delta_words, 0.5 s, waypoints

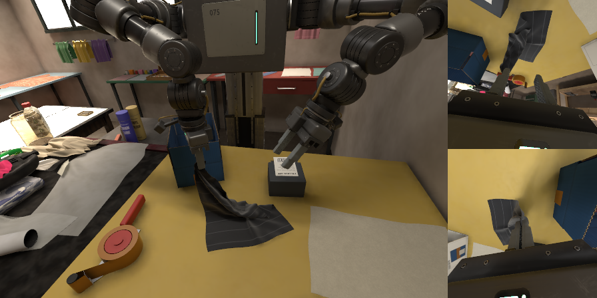R -98 363 488, 2 100 -1, -32 1 95, 2. L 126 323 443, -54 84 -4, 14 4 -99, 52. Base. Camera 1366, -4 54 84, 100 8 0

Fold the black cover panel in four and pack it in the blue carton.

R left 14 down 8 away 13 tipnear 2 ccw 5 tipright 3 close 2 L left 34 down 14 near 21 tipaway 4 ccw 18 tipright 4 B500500500
